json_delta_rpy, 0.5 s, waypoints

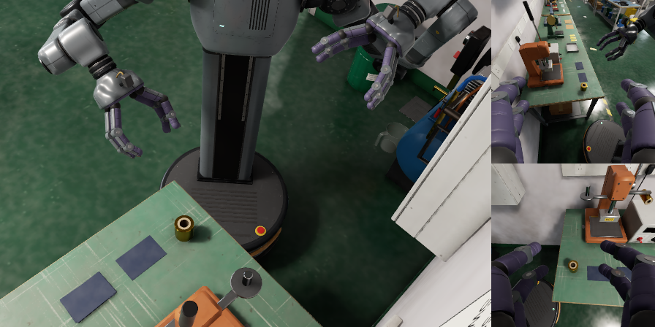R 454 -206 370, 50 59 -63, 76 -65 -2, 96, tips 22 -61 176, 22 54 176, -22 54 176, -22 -54 176. L 367 228 538, 50 -68 -54, -81 -59 -1, 151, tips 22 88 176, 22 -88 176, -22 -88 176, -22 88 176. Camera 1161 -52 1257, -59 6 -80, -2 100 9

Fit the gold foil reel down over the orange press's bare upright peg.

{"right": {"position": {"x": 6.5, "y": 22.6, "z": -124.0}, "rotation": {"roll": 1.3, "pitch": -2.1, "yaw": -7.0}, "grip": 0.54, "thumb": {"thumb_x": 0.0, "thumb_y": 11.5, "thumb_z": 0.0}, "index": {"index_x": 0.0, "index_y": -9.1, "index_z": -0.1}, "middle": {"middle_x": 0.0, "middle_y": -9.1, "middle_z": -0.1}, "ring": {"ring_x": 0.0, "ring_y": 9.2, "ring_z": -0.1}}, "left": {"position": {"x": -0.2, "y": 0.0, "z": 0.3}, "rotation": {"roll": 0.0, "pitch": -0.1, "yaw": 0.0}}}
